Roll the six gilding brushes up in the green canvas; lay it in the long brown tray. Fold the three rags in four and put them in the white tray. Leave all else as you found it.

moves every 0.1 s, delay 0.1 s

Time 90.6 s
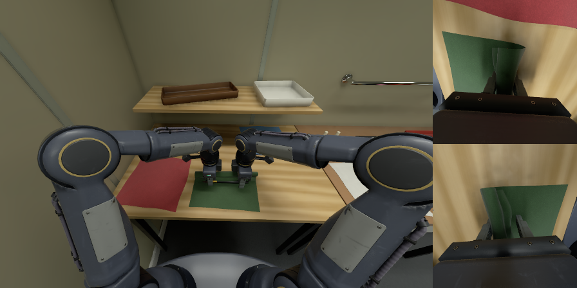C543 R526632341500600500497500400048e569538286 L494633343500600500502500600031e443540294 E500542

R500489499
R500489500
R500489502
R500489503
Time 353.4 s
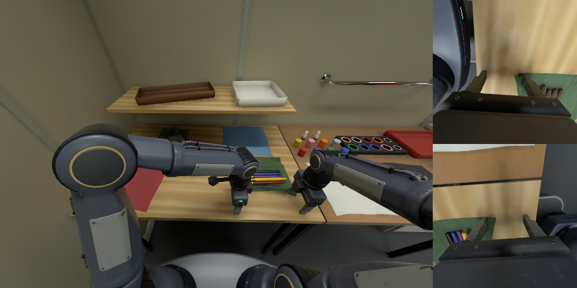C542 R576635314500600500500500400079e575536247 L515635314500600500500500600079e451540287 E500542

R499499498 L499499497
R499499498
hold
hold
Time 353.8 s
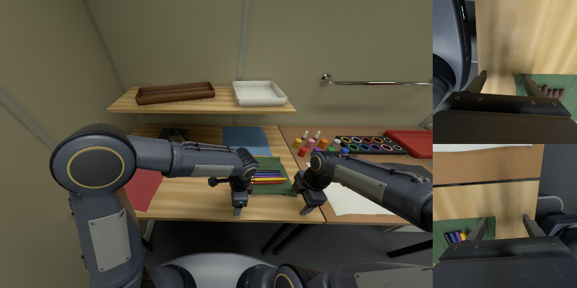C542 R576635314500600500500500400079e575536247 L515634313500600500500500600079e451540286 E500542

hold
R499499498 L500499498
R499499496 L500499496
R499499494 L499500493
R499499492 L499500492
R499499491 L500499492
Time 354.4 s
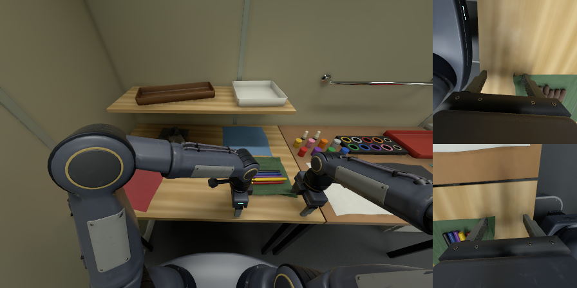C542 R575635312500600500500500400079e575536244 L515635312500600500500500600079e451539285 E500542

R499499491 L500499491
R499499491 L500499491
R499499490 L500499491
R499499490 L500500491
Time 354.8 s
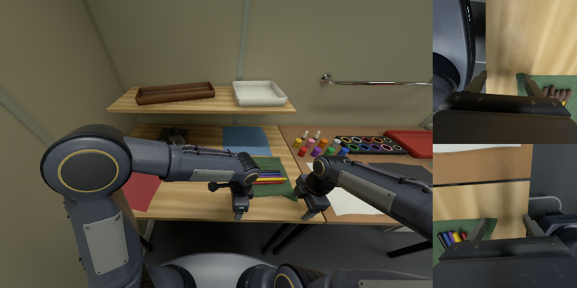C542 R575635309500600500500500400079e575536241 L515634308500600500500500600079e451538284 E500542

R500499491 L499500491
R499500491 L499500491
R499499492 L499499492
R499499493 L499499493
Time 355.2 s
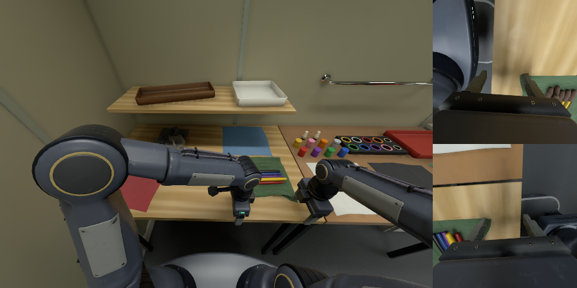C542 R575635305500600500500500400079e574536237 L515635305500600500500500600079e451538283 E500542

R500499494 L499499494
R500499496 L500500496
R499499498
hold
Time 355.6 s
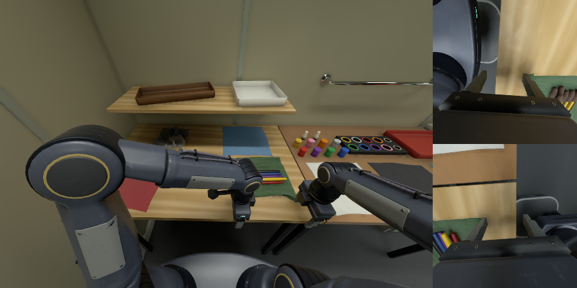C542 R575634303500600500500500400079e574536236 L515635303500600500500500600079e451538282 E500542

L499499499
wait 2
R500498498 L499498498
R500496497 L499497498
R499494497 L500495497
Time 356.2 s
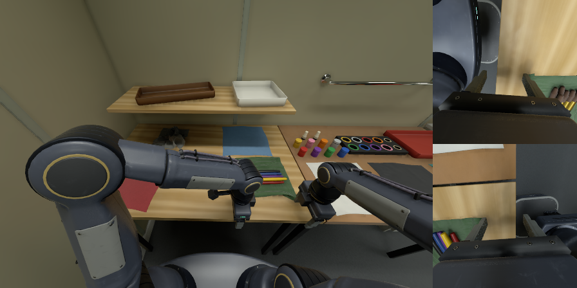C542 R575634303500600500500500400079e574536235 L515634303500600500500500600079e450537282 E500542

R499492497 L500493497
R499490498 L499492498
R499490499 L499493498
R499493499
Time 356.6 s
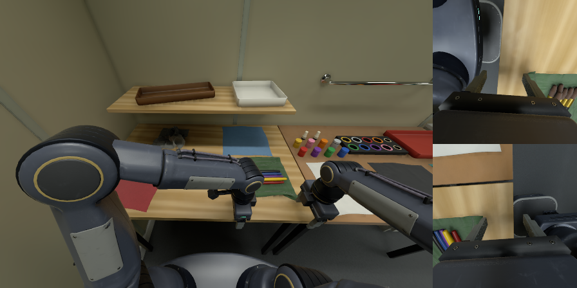C542 R575631302500600500500500400079e573537232 L515631302500600500500500600079e449537281 E500542

L500498499
hold
hold
R498494505500500500495 L499496500500500500495
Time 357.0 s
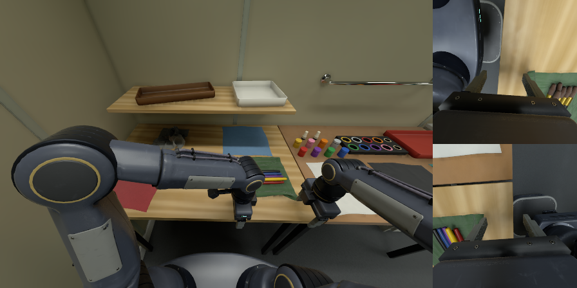C542 R575630302500600500500500400079e573537232 L516631302500600500500500600079e449537280 E500542

R495488511 L499493501
R492485516 L498491504
R491485520 L498491506
R489487523 L498491508
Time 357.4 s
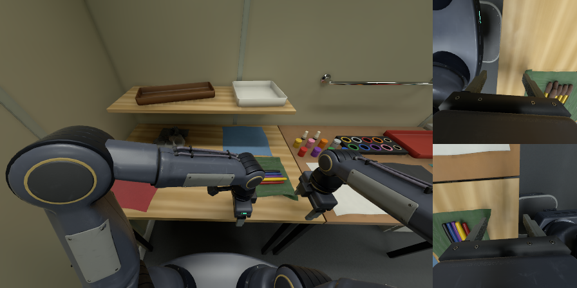C542 R573624309500600500500500400074e575536236 L515627304500600500500500600074e448537280 E500542

R488490523500500500495 L497492509500500500495
R488494523 L496492510
R488497520500500500495 L497493510501500500495
R486499519 L497494510
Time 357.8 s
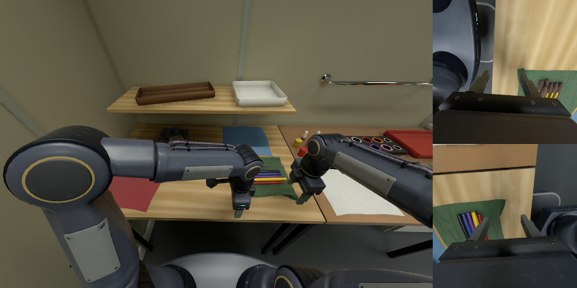C542 R568622318500600499500499400065e575536244 L514625307500600499500501600065e447537280 E500542

R485500519500500500495 L496495510500500500495
R483500519 L495495509
R482499520499500500495 L495495509500500500495
R481500520 L494496509
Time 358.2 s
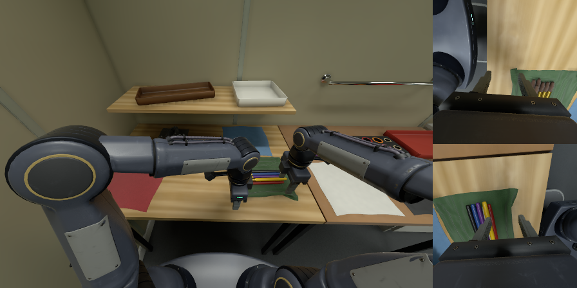C542 R562622326500600499500499400055e576536253 L513622312500600500500500600055e446537281 E500542

R482501519500500500495 L494497508500500500495
R482500518500500500500 L495497506
R483500517500500500495 L496498505501500500495
R484501516 L497499504
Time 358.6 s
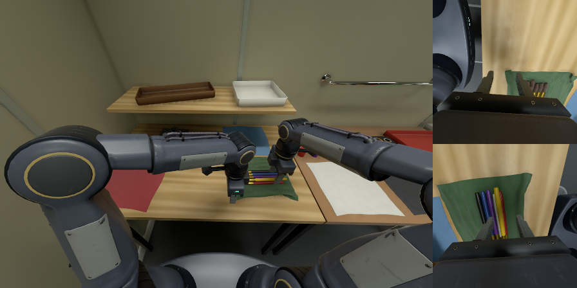C542 R553622336500600498500498400045e574537266 L511621316500600500500500600044e445537282 E500542

R487501515499500500495 L498499502500500500495
R489501514
R491501513500500500495 L500500499500500500495
R493502511
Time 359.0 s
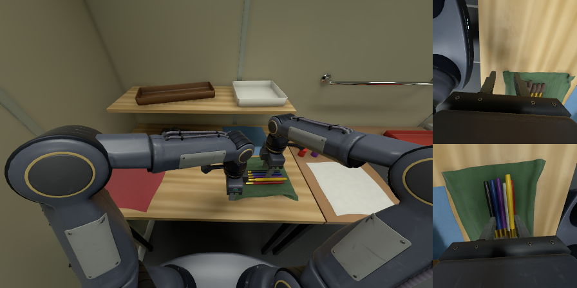C542 R549623342500600496500496400035e572539274 L510621316500600500500500600035e445537282 E500542

R494505510500500500495 L499500499500500500495
R494506509 L499499499
R495506508500500500495 L499499499500500500494
R497505506 L500499499
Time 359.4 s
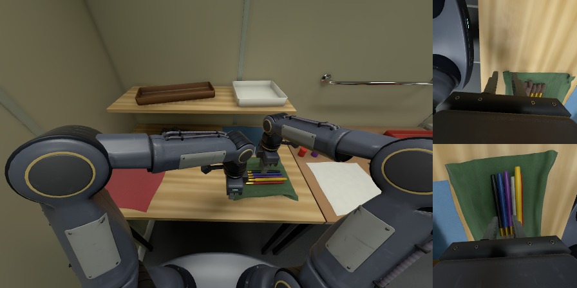C542 R546625346500600496500496400025e571540279 L510621316499600500500500600024e445537282 E500542

R498505504501500500495
R499503502
R500501501500500500495
R500500500
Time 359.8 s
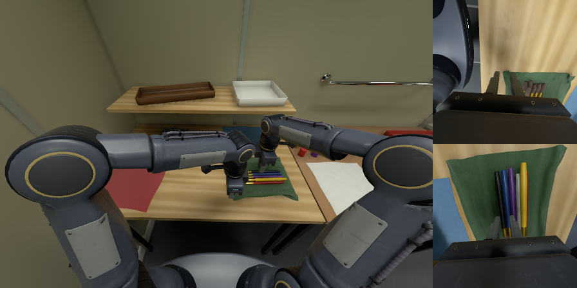C542 R546627348500600497500497400015e570541280 L510621316499600500500500600024e445537282 E500542

R499500499500500500495
hold
R500499499500500500497
hold
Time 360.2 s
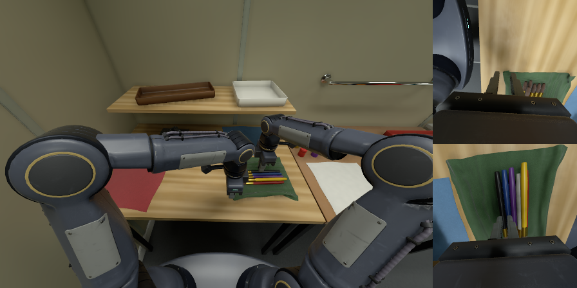C542 R546627348500600496500496400004e570541281 L510621316499600500500500600024e445537282 E500542

R500499499500500500497
R499500499
R499502499
R499503499
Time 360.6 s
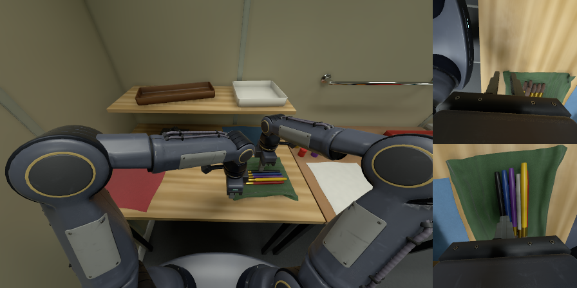C542 R546628348500600496500496400000e570541281 L510621316499600500500500600024e445537282 E500542

R500504499
R500505498
R500505498
R499503499
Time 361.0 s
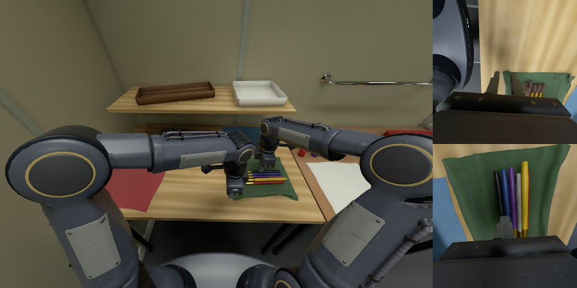C542 R546630348500600496500496400000e570541282 L510621316499600500500500600024e445537282 E500542

R499502499
R499502499
R500502499
hold
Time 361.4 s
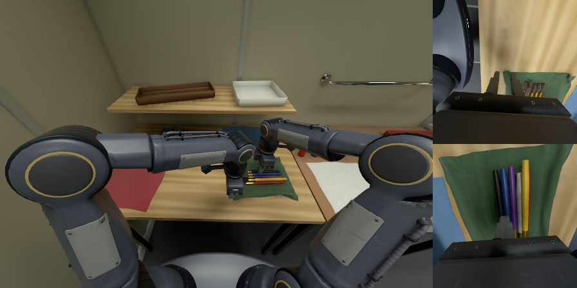C542 R546631348500600496500496400000e570541282 L510621316499600500500500600024e445537282 E500542

R500500499
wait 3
R499500500
R499500502
R499499503
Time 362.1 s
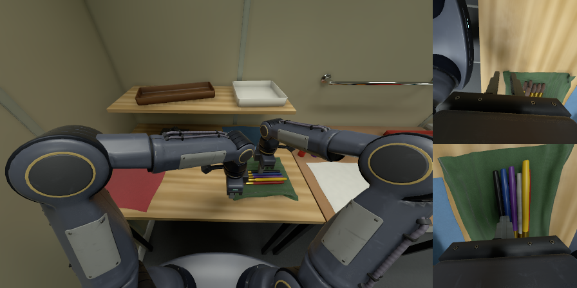C542 R546631348500600496500496400000e570541282 L510621316499600500500500600024e445537282 E500542

R500500504
R500500505
R500500505
R500501505
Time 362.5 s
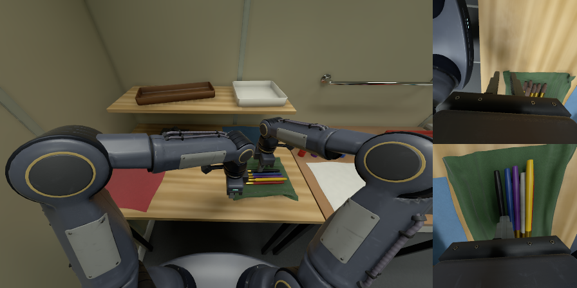C542 R546631350500600496500496400000e570542284 L510621316499600500500500600024e445537282 E500542

R499501504
R499500503
R499500503
R500500503
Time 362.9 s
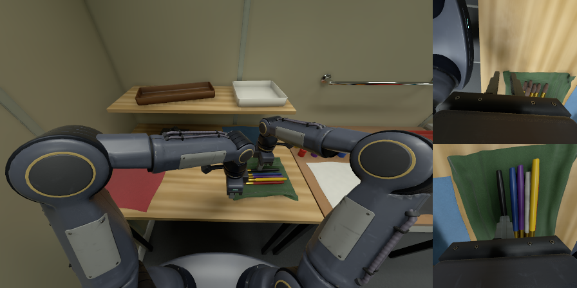C542 R546631352500600496500496400000e570543286 L510621316499600500500500600024e445537282 E500542

R500500503
R500500502
R500500501
R500500501
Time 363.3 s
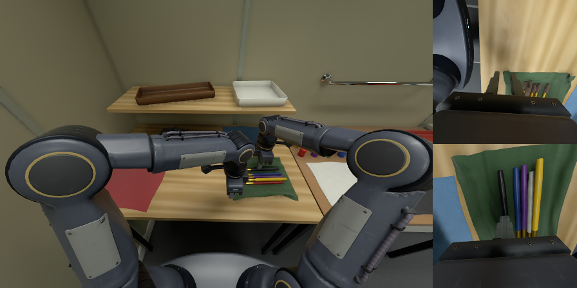C542 R546631353500600496500496400000e569543287 L510621316499600500500500600024e445537282 E500542

hold
R500499500
R499497500501500499500
R499495500
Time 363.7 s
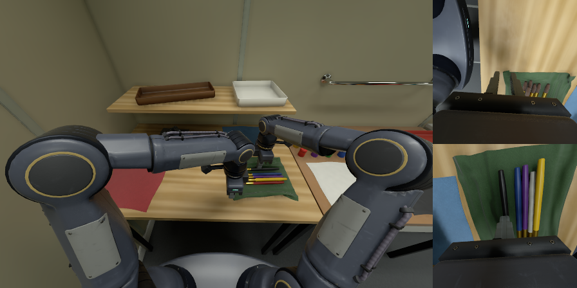C542 R546631354500600496500496400000e569543287 L510621316499600500500500600024e445537282 E500542

R499493499501500500500
R500493499
R500494500501500500500
hold
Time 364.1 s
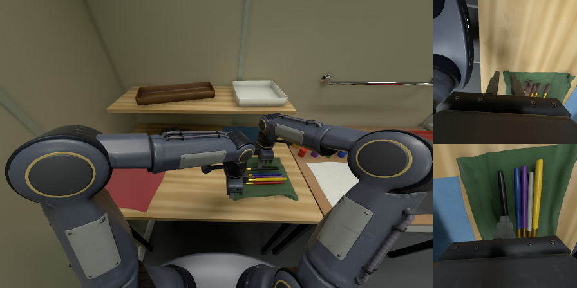C542 R546629354500600497500497400000e569543286 L510621316499600500500500600024e445537282 E500542

R499498499
R499498499
hold
hold
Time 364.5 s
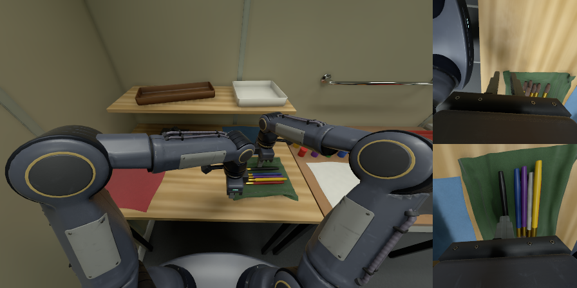C542 R546628354500600498500498400000e569542285 L510621316499600500500500600024e445537282 E500542

hold
R500498498501500500522
R500496497502500500500
R500495496
R499496497
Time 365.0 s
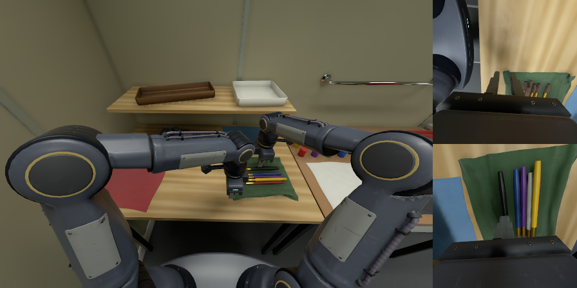C542 R546627353500600500500500400000e570542283 L510621316499600500500500600024e445537282 E500542

R499498498
hold
hold
hold
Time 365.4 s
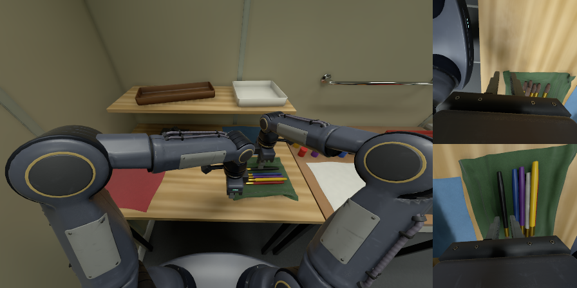C542 R546627353500600500500500400022e570542283 L510621316499600500500500600024e445537282 E500542

hold
R500501499
R500503499
R500505499
R499506499500499500500
R499507499
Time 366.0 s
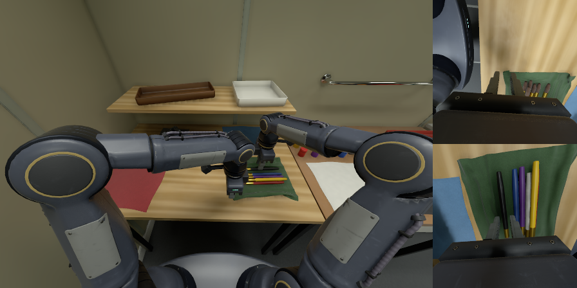C542 R546628353500600500500500400022e570542284 L510621316499600500500500600024e445537282 E500542

R499507500501499500500
R499507500
R499507499500499500500
R500506499
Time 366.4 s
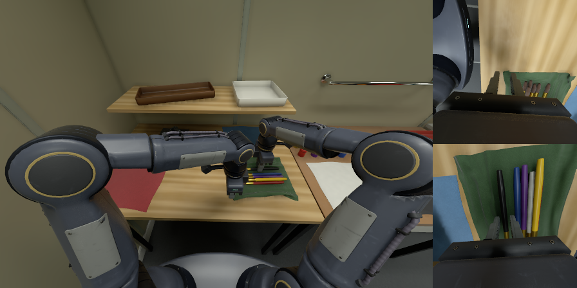C542 R546632353500600500502500400022e570542285 L510621316499600500500500600024e445537282 E500542

R500504499
R499502499
R499501499
hold
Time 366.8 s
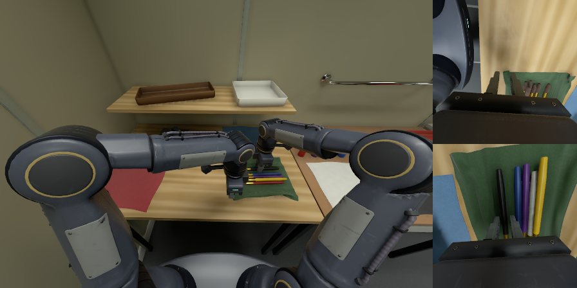C542 R546634353500600500502500400022e570543286 L510621316499600500500500600024e445537282 E500542

hold
R499500499500500500497
hold
hold
hold
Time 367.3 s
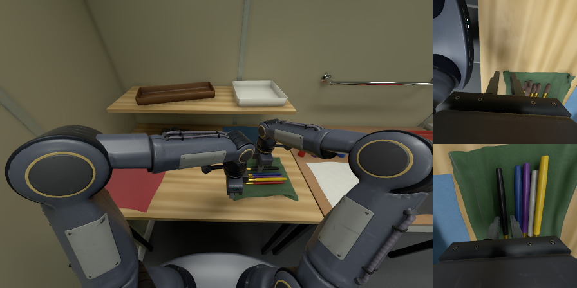C542 R546634353500600500502500400019e570543286 L510621316499600500500500600024e445537282 E500542

R500499500500500500497
hold
R500499499500500500497
hold
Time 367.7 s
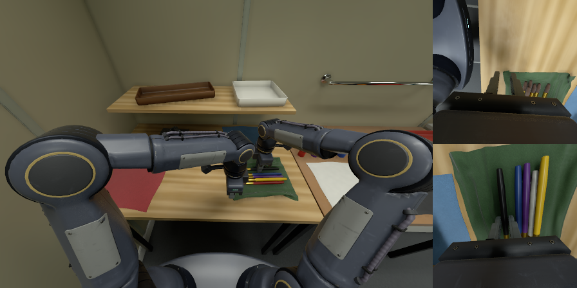C542 R546634353500600500502500400014e570543286 L510621316499600500500500600024e445537282 E500542

R500499499501500500497
hold
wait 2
R499498499
R499496499
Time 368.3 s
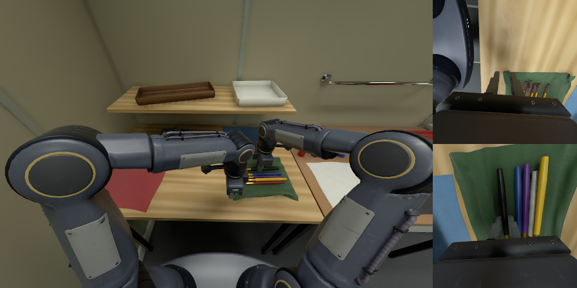C542 R546634353500600500502500400014e570543285 L510621316499600500500500600024e445537282 E500542

R499493499
R499492499
R500492499
R500493498
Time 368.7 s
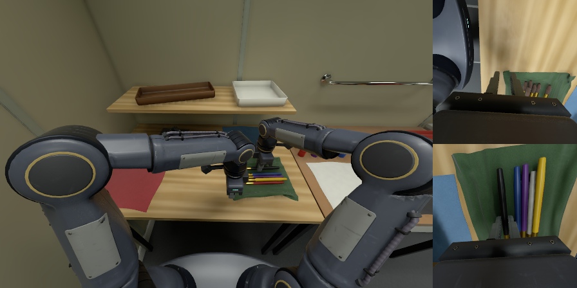C542 R546632353500600500502500400014e570542284 L510621316499600500500500600024e445537282 E500542

R500494497
R499495495
R499496492
R499497490
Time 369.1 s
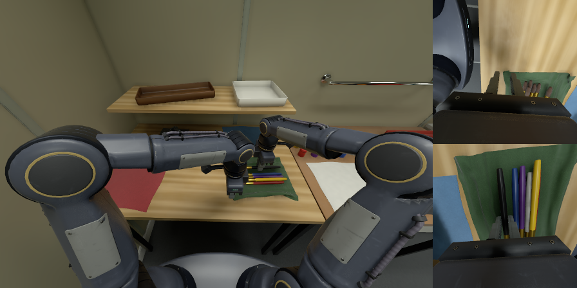C542 R546629352500600500502500400014e570541282 L510621316499600500500500600024e445537282 E500542

R500498489
R500499489
R500499489
R500499489
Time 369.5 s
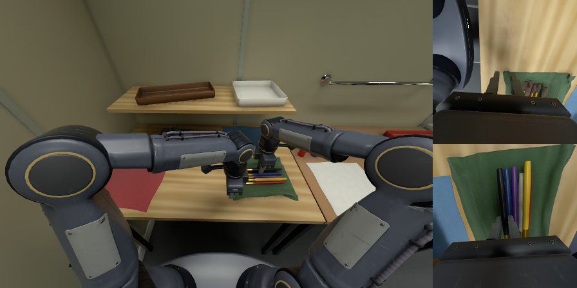C542 R546629347500600500502500400014e571540279 L510621316499600500500500600024e445537282 E500542

R500500490
R499501491
hold
R500501497
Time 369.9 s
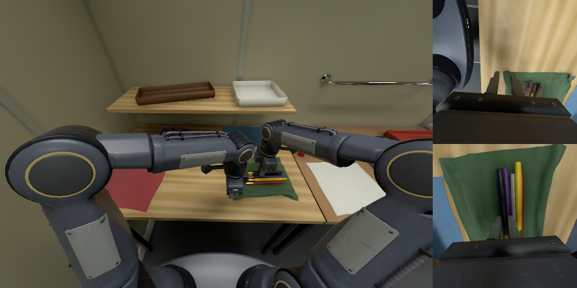C542 R546629343500600500502500400014e571539276 L510621316499600500500500600024e445537282 E500542

R500501499
R500502499
R499502499
R500502499
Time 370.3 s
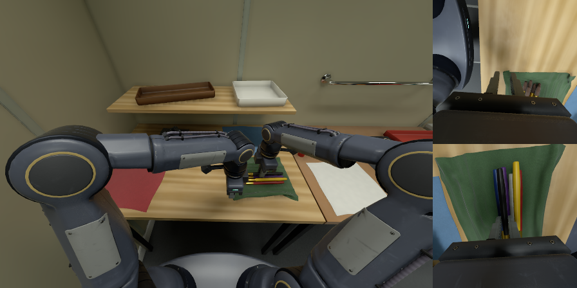C542 R546630343500600500502500400014e571539276 L510621316499600500500500600024e445537282 E500542

hold
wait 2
R499500499500500500505
hold
hold
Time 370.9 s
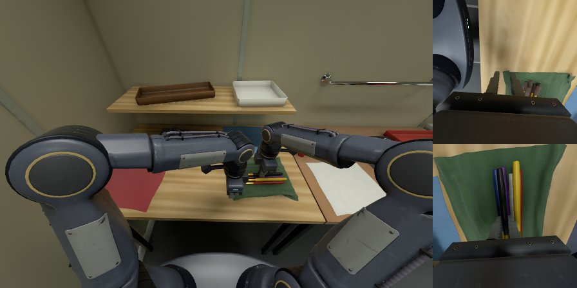C542 R546631343500600500502500400014e572539277 L510621316499600500500500600024e445537282 E500542

hold
R500499500
hold
hold
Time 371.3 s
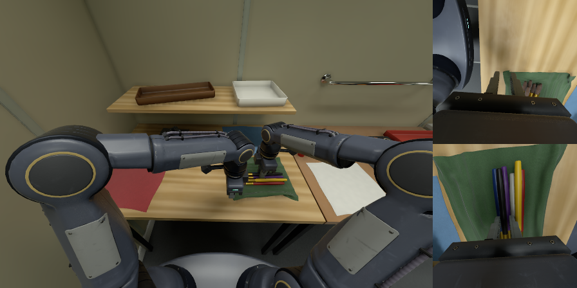C542 R546631343500600500502500400019e571539277 L510621316499600500500500600024e445537282 E500542

hold
R499499499
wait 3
R500498499
R500496499
R500494499
R499493499
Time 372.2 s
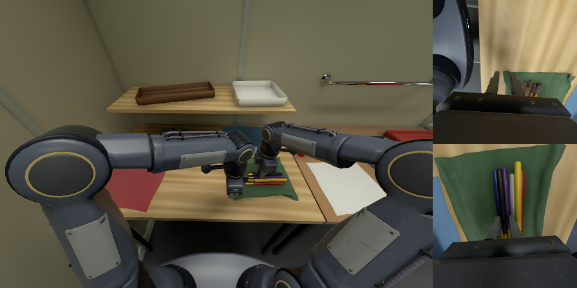C542 R546630343500600500502500400019e572539276 L510621316499600500500500600024e445537282 E500542

R499492499
R499492499
R500492499
R500492499
